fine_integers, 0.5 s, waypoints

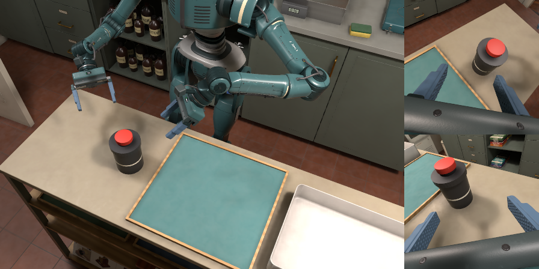R 509 -121 1009, 52 72 -46, 81 -58 0, 110. L 505 201 1103, 54 -48 -69, -65 -76 1, 75. Base. Camera 1044 696 1932, -53 -36 -77, -57 82 1
50926,-12112,100905,-20796,-10673,-12673,10986,50452,20092,110305,24920,-9249,10561,7463,0,0,0

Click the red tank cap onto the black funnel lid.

50937,-12126,100892,-20804,-10671,-12669,10986,50332,20616,110507,24936,-9249,10521,7463,4,11,1
